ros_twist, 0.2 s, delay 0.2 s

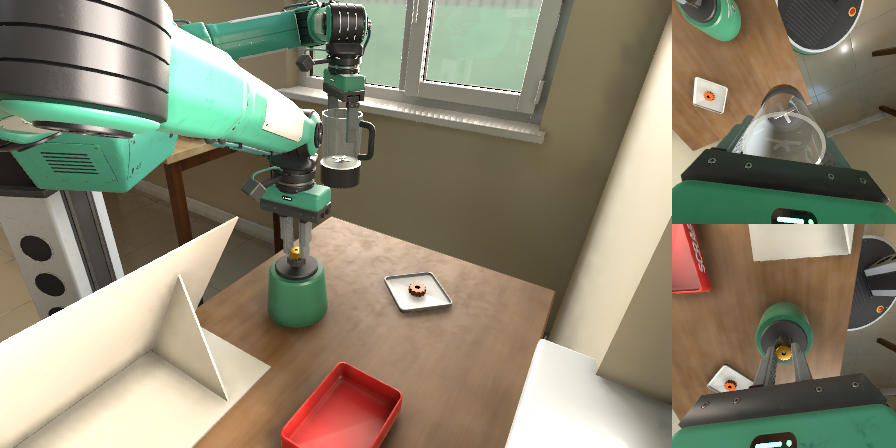R 449 -186 937, 0 -1 -100, -92 40 0, 22. L 516 84 1073, 0 0 -100, -43 90 0, 87. Base. Camera 538 -798 1329, -3 87 -49, 100 5 3

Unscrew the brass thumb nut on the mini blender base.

right_twist: {linear: {x: -0.001, y: -0.002, z: 0.001}, angular: {x: 0.00, y: 0.00, z: -1.88}}
right_gripper: {position: 0.037}
left_twist: {linear: {x: 0.000, y: 0.000, z: 0.000}, angular: {x: 0.00, y: 0.00, z: 0.00}}
left_gripper: {position: 0.070}
cmd_vel: {linear: {x: 0.000, y: 0.000}, angular: {z: 0.00}}
